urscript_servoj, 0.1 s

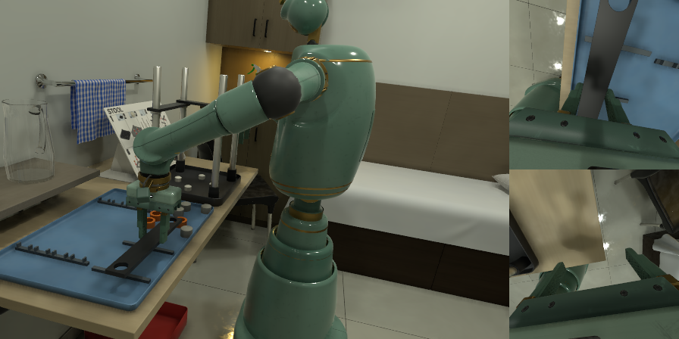R joints 7 45 1 131 160 163 137, 330 -347 899, 0 0 -100, 0 -100 0, 110. L joints 66 88 -90 101 -117 70 85, 345 517 831, 0 0 -100, 100 -2 0, 41. Torso joints 329. Base. Camera 24 1171 1231, 15 -94 -29, -98 -19 11
servoj([0.1186, 0.7852, 0.0191, 2.2878, 2.7891, 2.8467, 2.3994]) # right
rq_move(0) # right
servoj([1.1579, 1.5373, -1.5759, 1.7646, -2.0466, 1.2268, 1.4763]) # left
rq_move(160) # left
set_torso([0.329])
set_base([0.000, 0.000, 0.0000])

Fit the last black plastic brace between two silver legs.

servoj([0.1178, 0.7845, 0.0203, 2.2875, 2.7893, 2.8459, 2.3988]) # right
servoj([1.2093, 1.5729, -1.5108, 1.8802, -2.1003, 1.3771, 1.4073]) # left
rq_move(252) # left
